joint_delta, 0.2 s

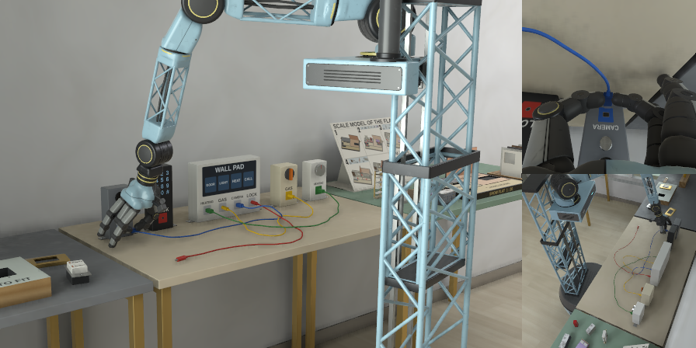R joints -44 80 -13 87 37 -4 -78, 704 366 36, 38 0 -93, 8 100 3, 9, tips 0 -19 157, 30 90 178, 0 14 160, -30 90 178. Torso joints 783. Base. Camera -911 1798 638, 60 -77 -20, -79 -62 1

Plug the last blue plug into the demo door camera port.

R509503494483491509497491t500510495i500503498m500482490r500503498 B500500500
